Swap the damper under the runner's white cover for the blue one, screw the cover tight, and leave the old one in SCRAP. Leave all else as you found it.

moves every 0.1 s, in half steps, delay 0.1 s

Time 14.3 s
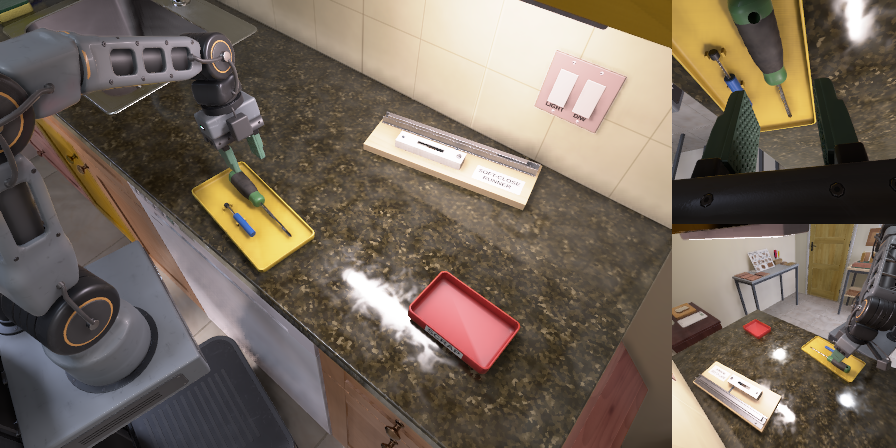C553 R455651398516597480578500563042e406571341

R500506500
R500510500e500510500
R500510500e499512499
hold
hold
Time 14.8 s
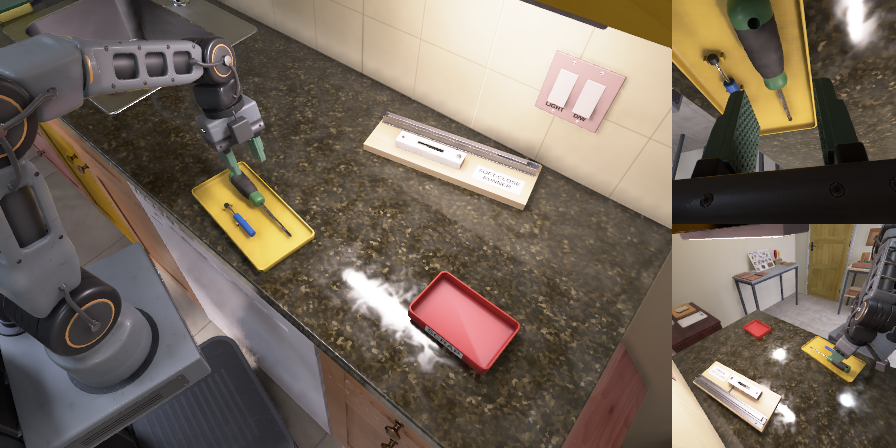C553 R455653399516597480578500563042e406572341

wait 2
R501500499
R502500496 B501500503
R502500496 B501500506
R502500496500502500500 B501500510
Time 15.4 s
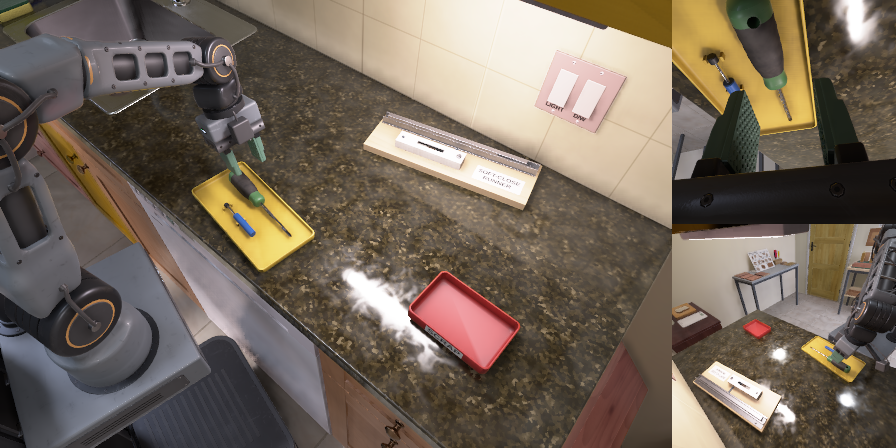C553 R455653398516597480577500563042e406572341

R503498492 B502500513
R503500489500504500500 B503500516
R506500486500504500500 B503500517
R509500484500506500500 B503500519
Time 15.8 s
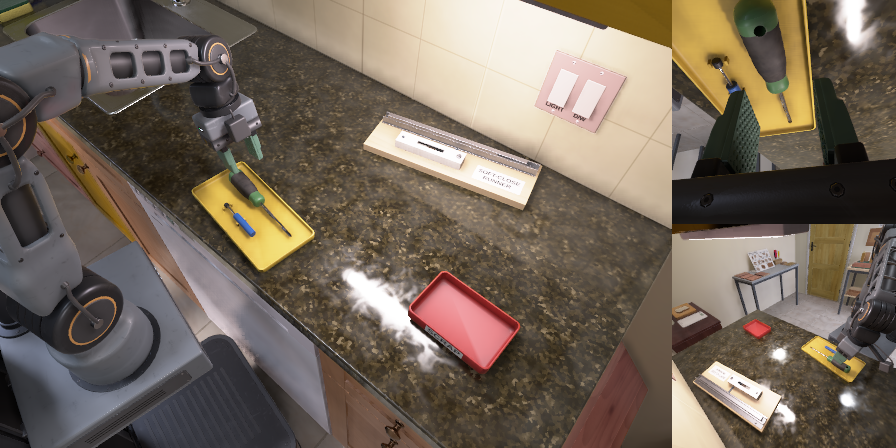C553 R453653400517597481576500565042e406572342

R514500479500506500500 B503500521
R515500478500506500500 B504500522
R515500478500508500500 B504500522
R517500477500508500500 B504500521
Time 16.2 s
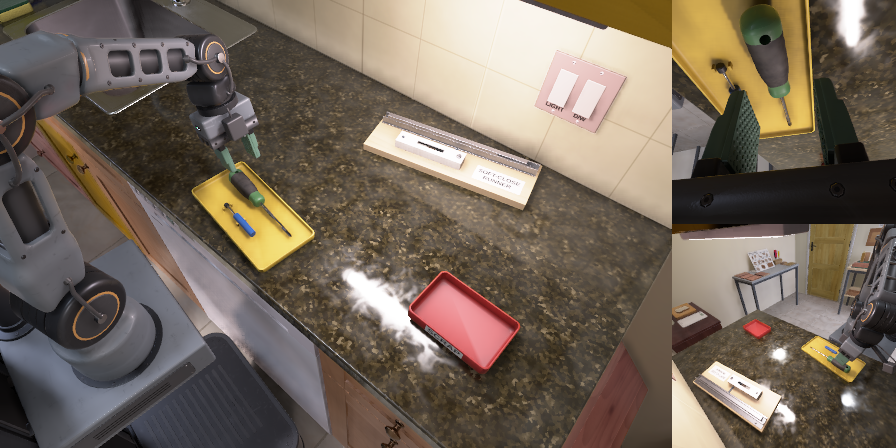C553 R452653401517597481575500566042e405572342

R517500477500508500500 B503500521
R517500477500508500500 B503500520
R517500477500508500500 B503500519
R517500480499508499500 B503500517
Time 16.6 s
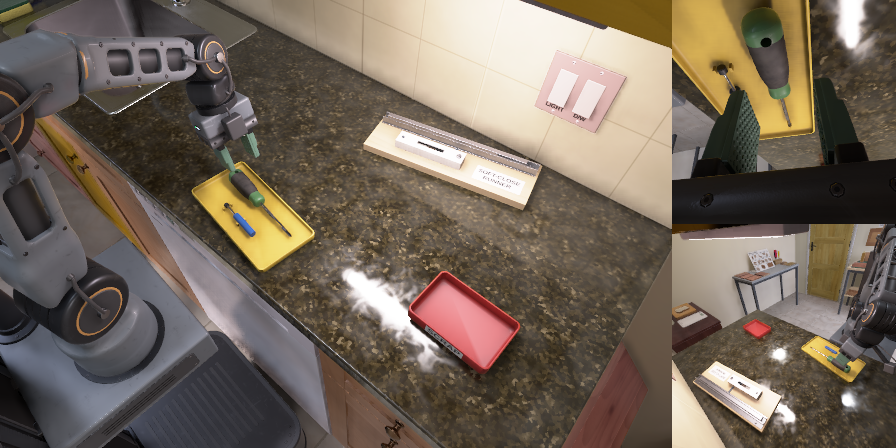C553 R452653401517597481575500566042e405571342

R515500481499508499500 B503500515
R514500482500506500500 B502500512
R514498485500504500500 B501500509
R512498486500504500500 B501500506
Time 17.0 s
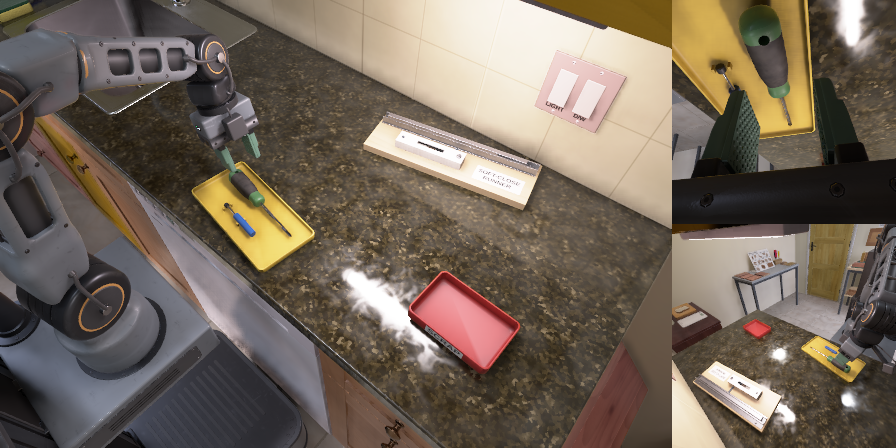C553 R453653401517597481576500565042e405571343

R510500491500504500500
R509502495
R506500495500502500500
hold
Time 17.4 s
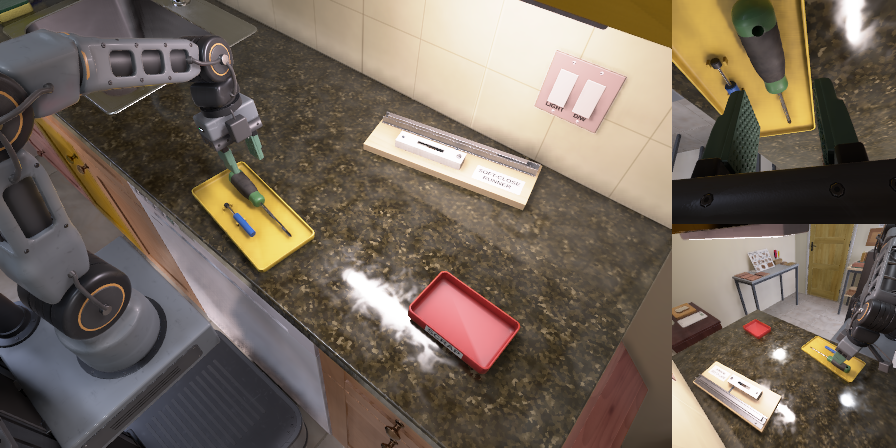C553 R454653399517597481577500564042e405571343

R501500499
hold
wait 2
R500498500
Re497512494
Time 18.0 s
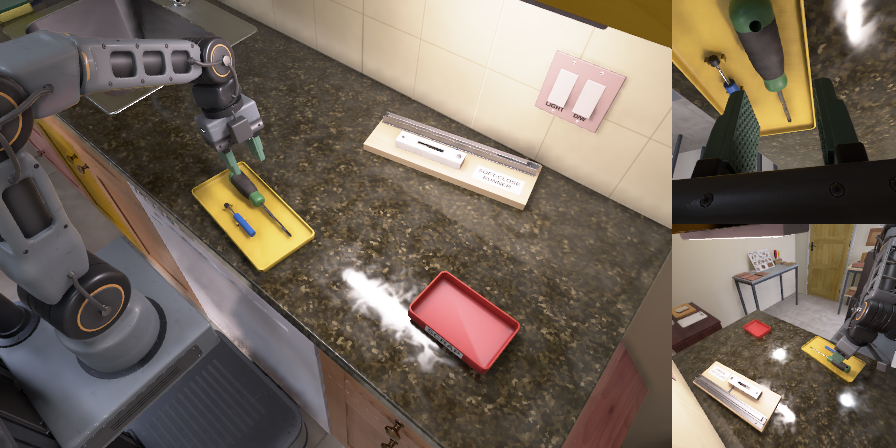C553 R455653399517597481577500564042e405571342

Re495524491
Re493528490
Re495528491
R500500500e496526493
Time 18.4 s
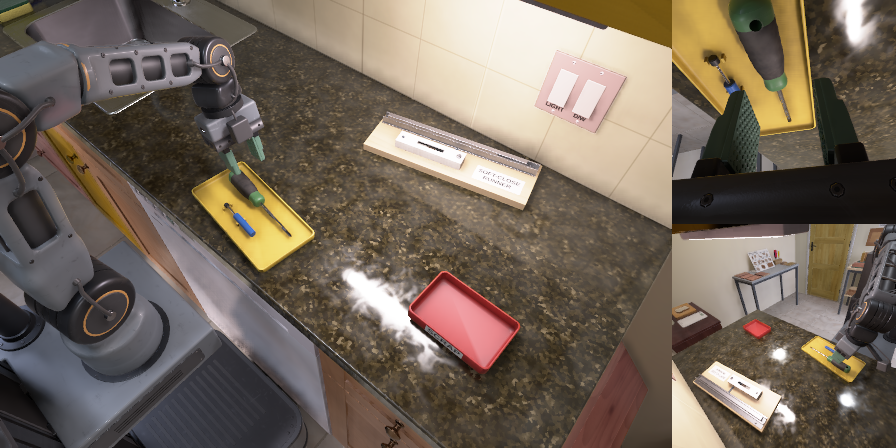C553 R455653399517597481577500564042e404575341

Re497520494
R500500500
hold
hold
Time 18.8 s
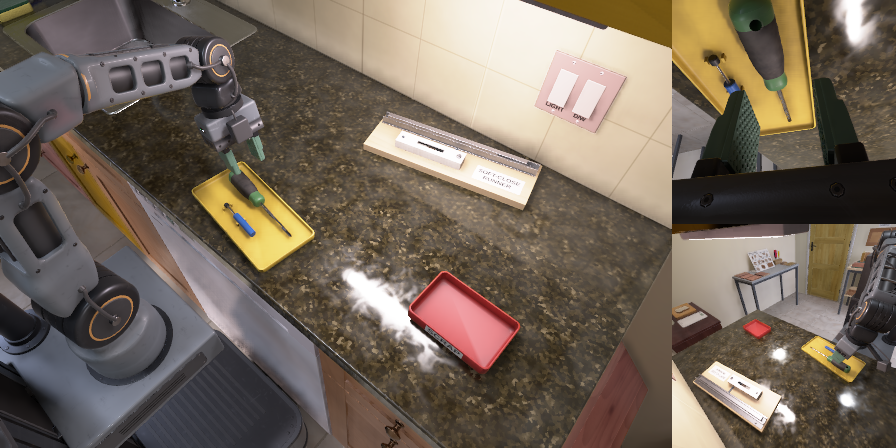C553 R455653399517597481577500564042e403580340

hold
R496518487
R494538476
R497546479
R498550489
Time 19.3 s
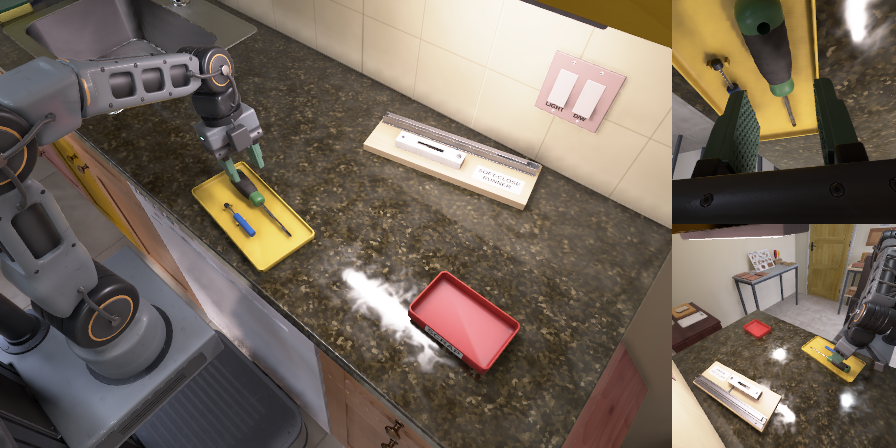C553 R454657396516597480577500564042e403579339

R497552494
R500548497
R500536500
R500524500
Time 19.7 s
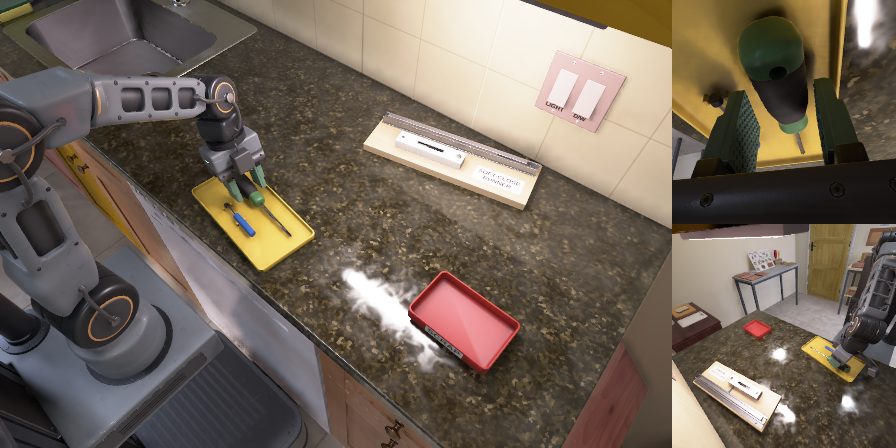C553 R454668394517597480577500564042e405580341

hold
R500512500499502501500
hold
hold
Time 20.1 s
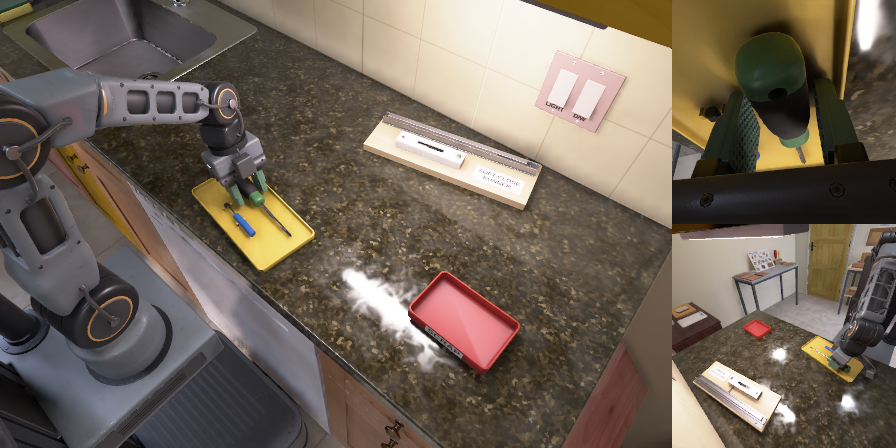C553 R454670394516597480577501564042e405580343

R500478500
R500446500
R499428499
R500436500
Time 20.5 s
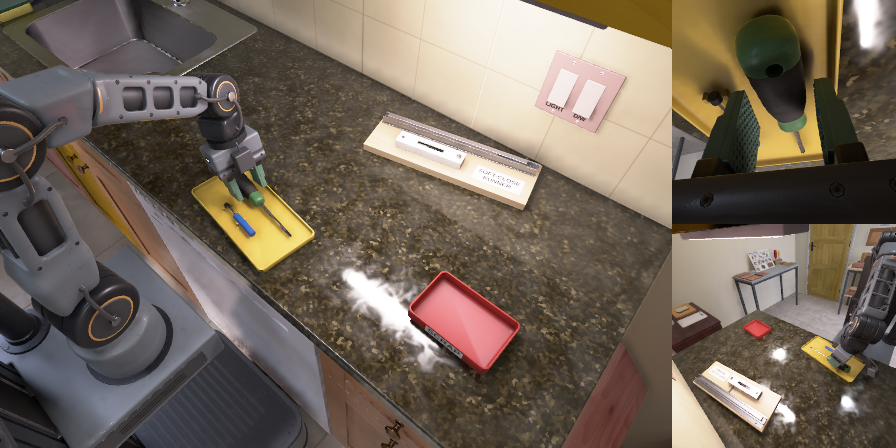C553 R454665394516597480577501563042e404580340

R500464500
hold
hold
hold
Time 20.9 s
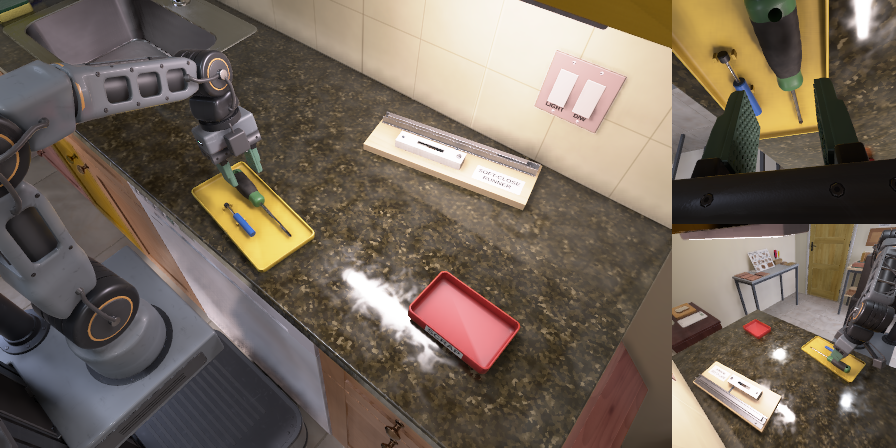C553 R454656394516597480577500563042e402579337

R501524501
R503548503
R501558501
R500556500
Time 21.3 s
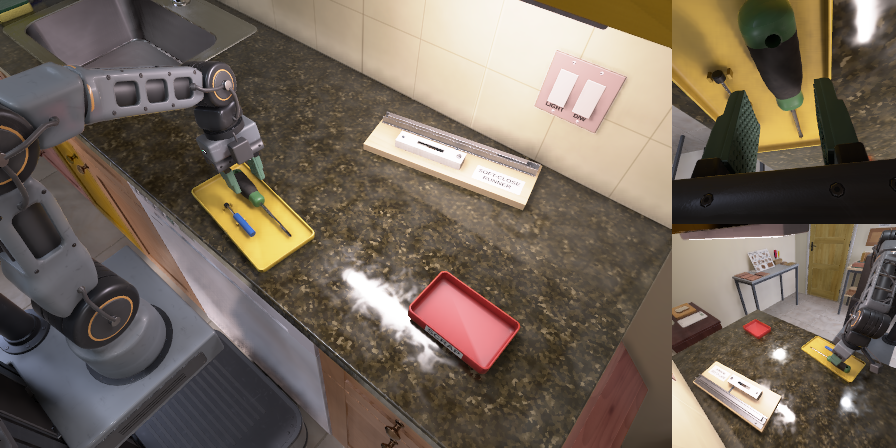C553 R454663395516597480578501563042e403579339

R500544500
R500528500
R500512500
R500510500
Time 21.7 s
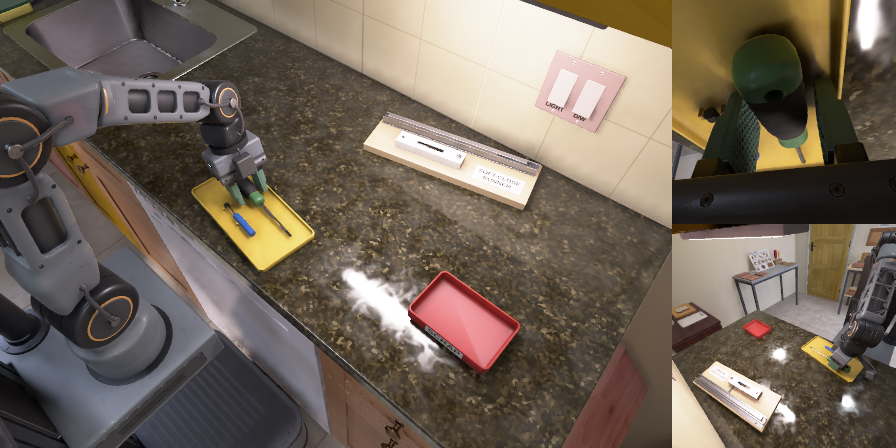C553 R454670395516597480577500563042e406580343

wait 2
R499504501
R497500503
R495498507
R494498511
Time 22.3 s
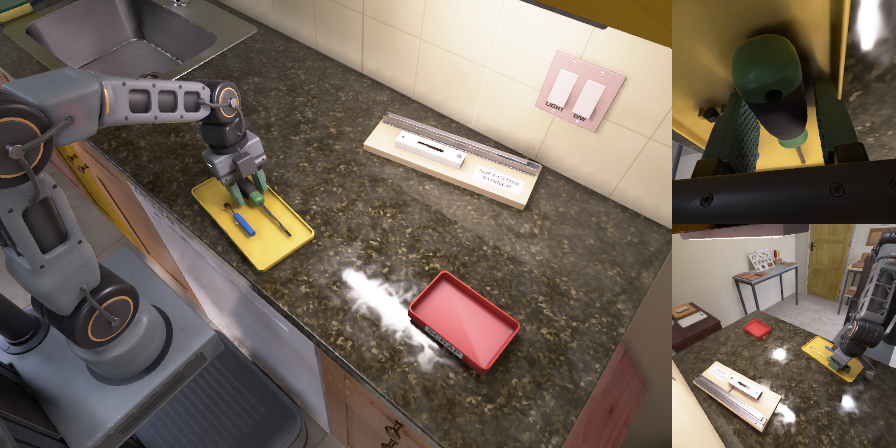C553 R453670395516597480577501563042e406580343

hold
hold
hold
R500500500500500500460
R500500500500500500460
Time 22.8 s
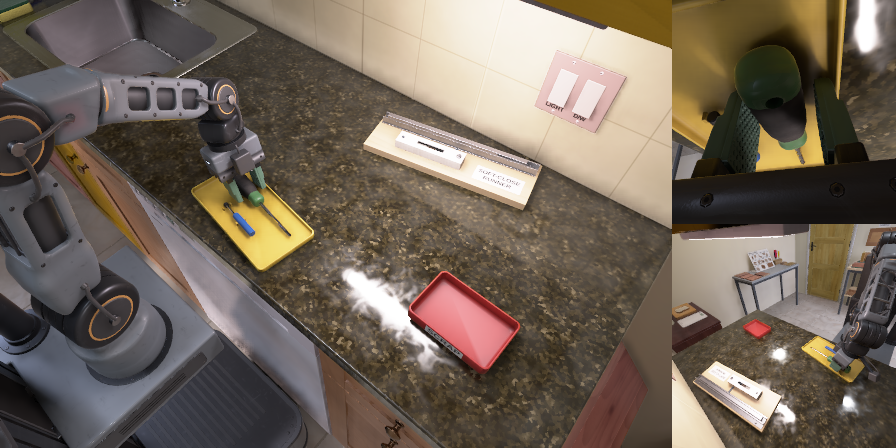C553 R453670396516597480577500563042e406580343

R500500500500500500460
R500500500500500500462
hold
hold
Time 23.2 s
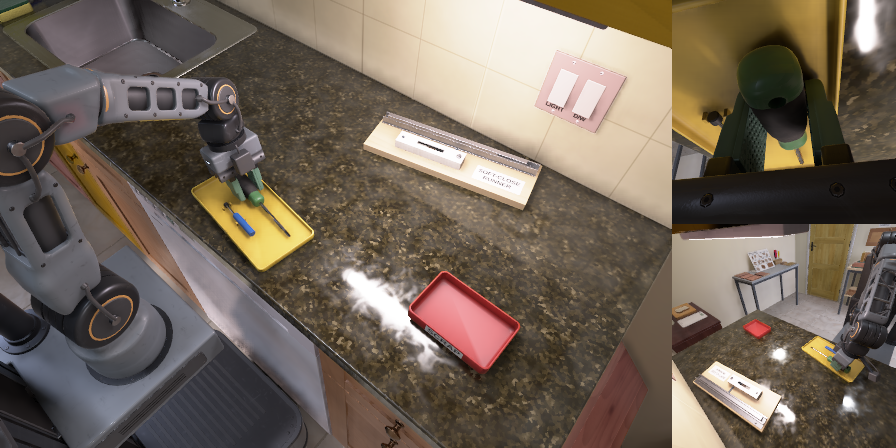C553 R453670396516597480577500563031e406580343

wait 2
R500482500
R501462501
R508440512507506502500
R520424528514512506500
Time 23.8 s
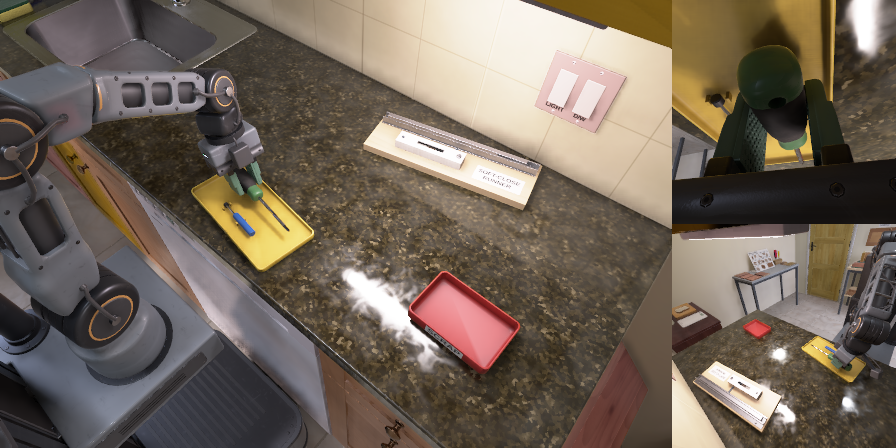C553 R453664397516597481578500563031e405580342

R540422550525520513500
R559428568535526515500
R575438575537528515500
R584446572540526515500
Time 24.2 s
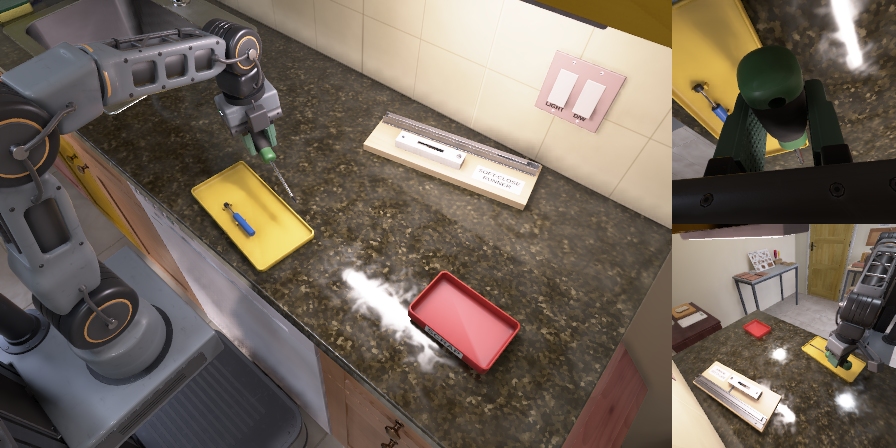C553 R465646411503600503589496546031e410581346

R593454567542526514500
R600456561542528511500
R608460551542526508500
R612462541541526506500
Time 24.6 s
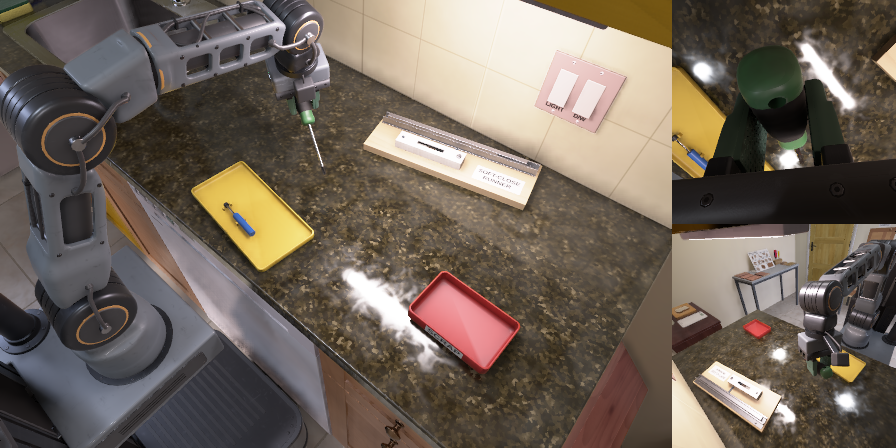C553 R487636425497594534597494525031e423585353

R617462532541524506500
R619462522541524506500
R620464508541522506500
R619466498541522504500
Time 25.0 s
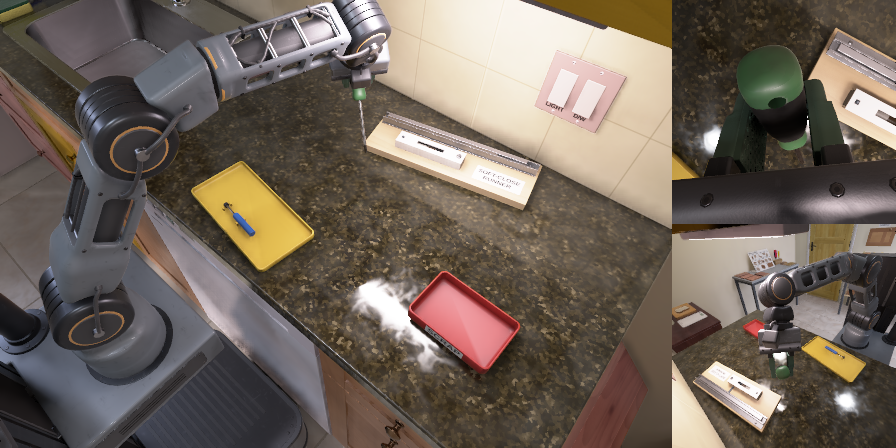C553 R510628430500582558600494508031e435592356

R618470485541520504500
R618472472542518502500
R616474458541518501500
R611478446541518498500
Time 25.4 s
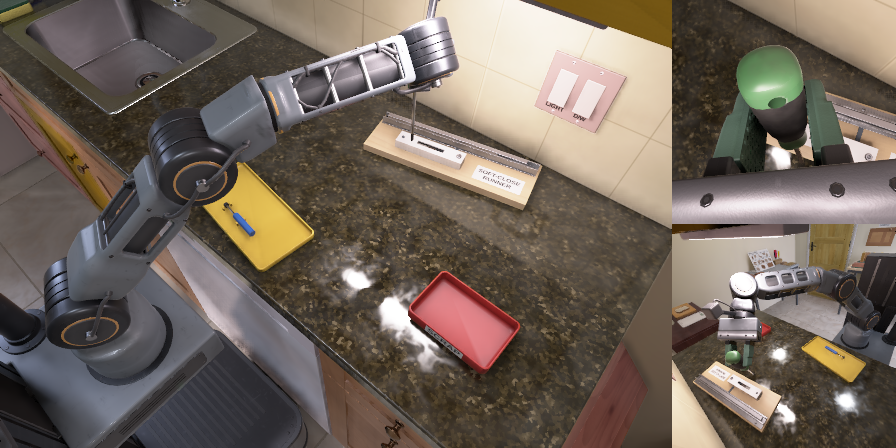C553 R536622425508560580600497492031e452603355

R600484437540516496500
R584494435536512498500
R558508451526508499500
R533518471514506498500
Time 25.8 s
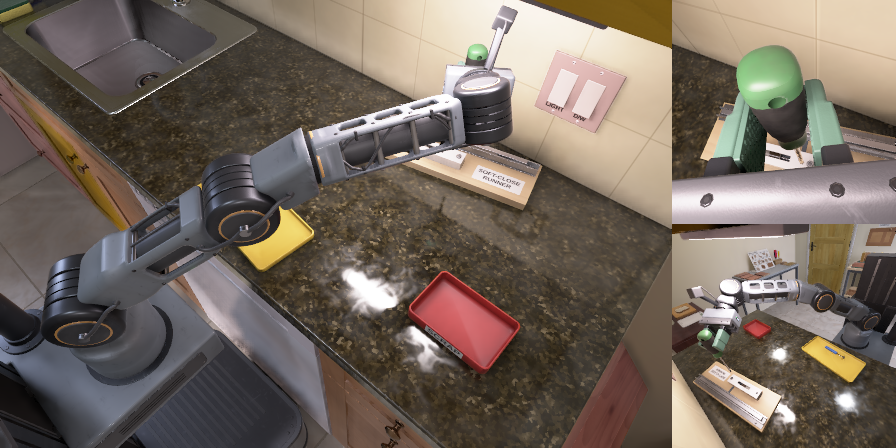C553 R556619412518536592598499481031e465618349

R513512488506504497500
hold
hold
hold
R500500500
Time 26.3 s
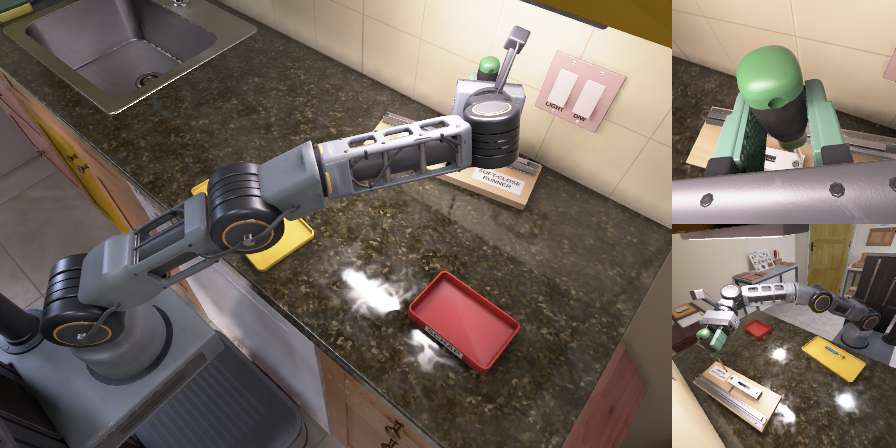C553 R559621409520532593598499479031e467619347

hold
R501500499501506501500
R501500499501516501500
R500498497500532500500
R500500494500548500500
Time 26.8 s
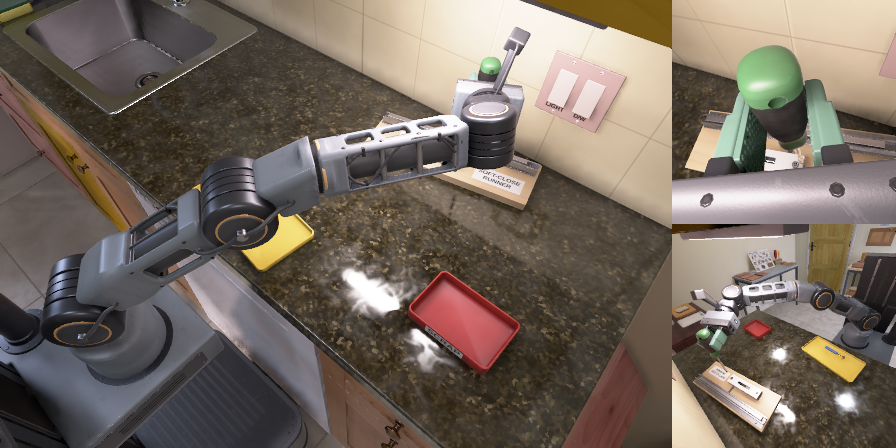C553 R559621409525531592596500473031e464615346

R498500491500562500500
R495502491501572499500
R492502491501578499500
R491502490504580499500
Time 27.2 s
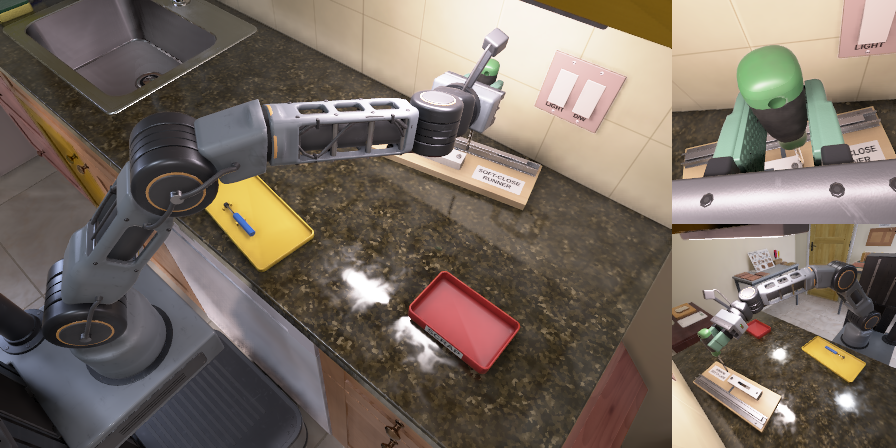C553 R559622408568530567570499429031e443594349

R493500493504580499500
R496506496500578503500
R496508498500578506500
R494506500500578506500
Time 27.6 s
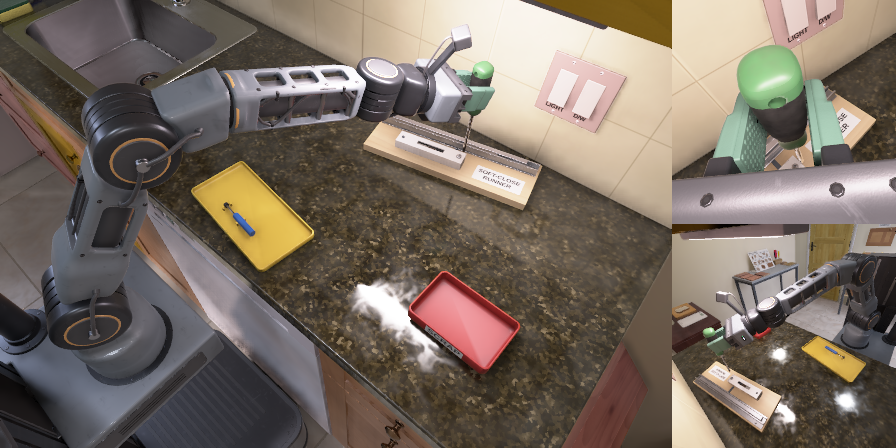C553 R557622406592530524525500403031e438592354

R496502501500574503500
R494502503500562500500
R496502501501548499500
R497500500501534499500
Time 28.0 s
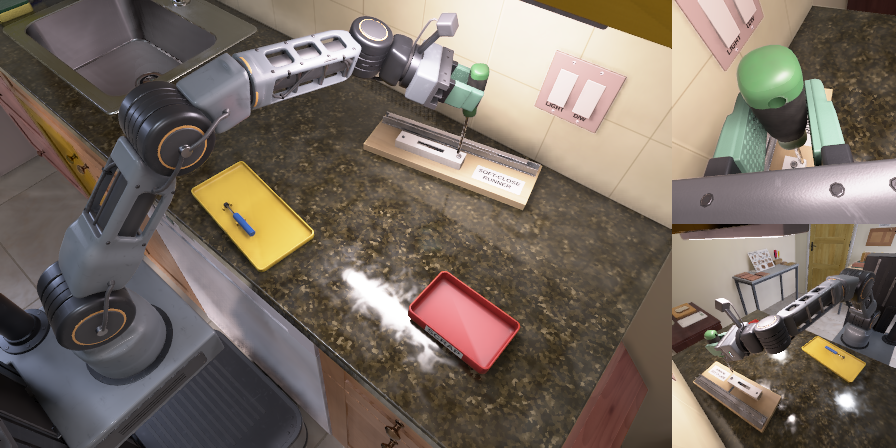C553 R556623406591532473472499404031e443602367

R499502501500520500500
hold
hold
hold
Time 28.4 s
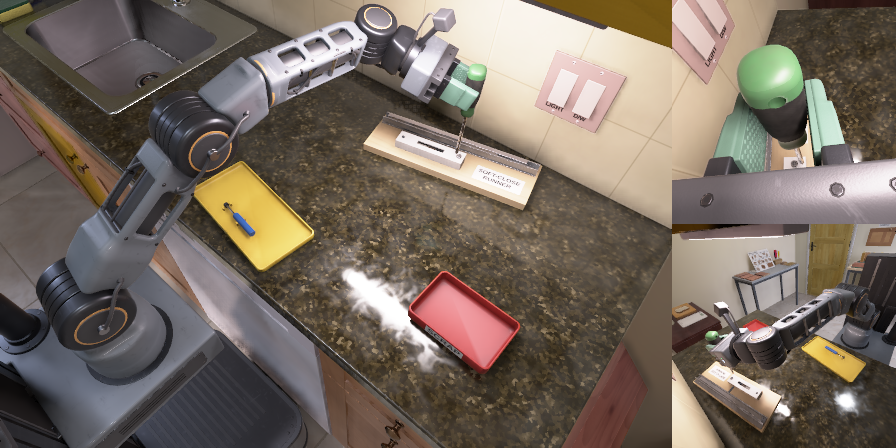C553 R555623406585532458456499410031e447610373

hold
R507504507
R513510515
R512516513
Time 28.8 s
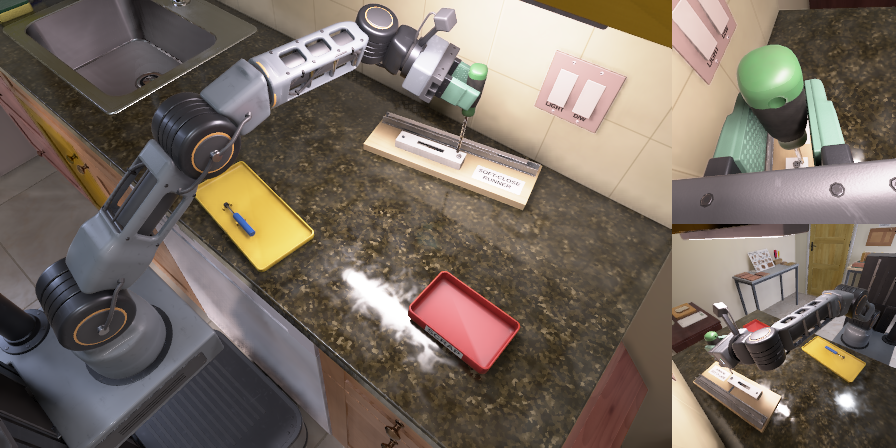C553 R556624407585532458456499410031e448611373

R505516506
R501514501
R500512500
hold
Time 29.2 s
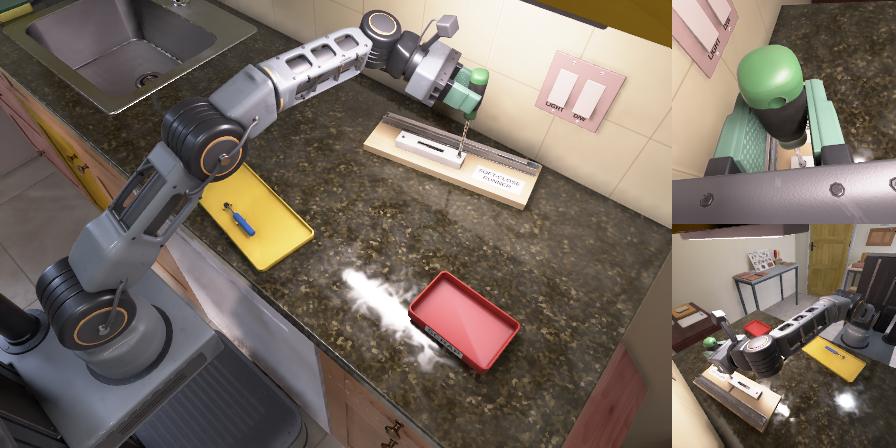C553 R558628408585531458456499410031e450614375

R500504500
hold
R500504500
hold
R501506501500494500500
R503506500499486501500
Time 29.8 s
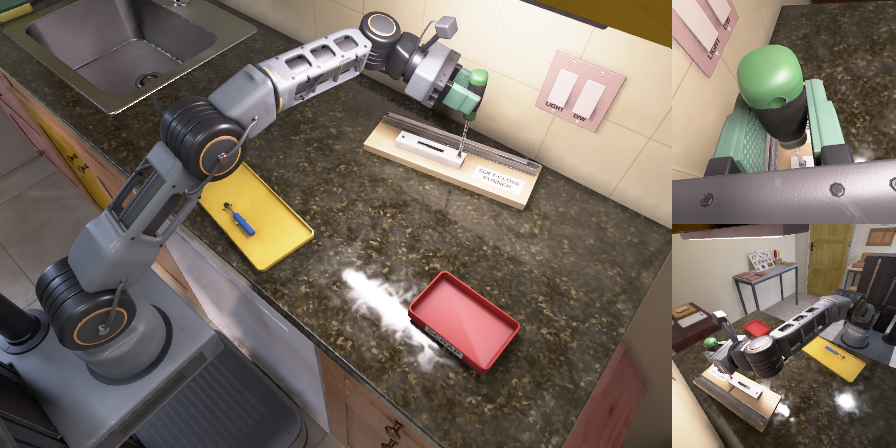C553 R558628408585531458456500410031e450614375

R504508502501468501500
R505508503500450500500
R504508504499436501500
R504508507497430503500
